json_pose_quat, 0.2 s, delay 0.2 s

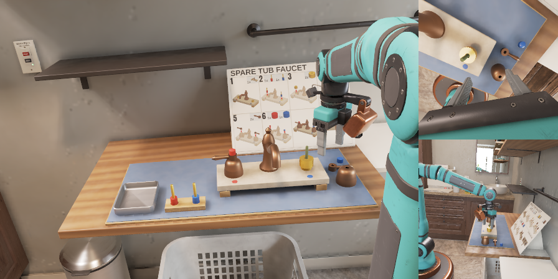R 548 -122 887, 0 0 -100, 53 -85 0, 74. Camera -289 292 1364, 90 -9 -44, -14 -99 -9
{"arm": {"position": [0.548, -0.122, 0.887], "rotation": [0.002, 0.961, 0.276, 0.000], "gripper": 0.074}}

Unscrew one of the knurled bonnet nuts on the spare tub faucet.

{"arm": {"position": [0.571, -0.064, 0.902], "rotation": [0.000, 0.992, 0.126, -0.001]}}
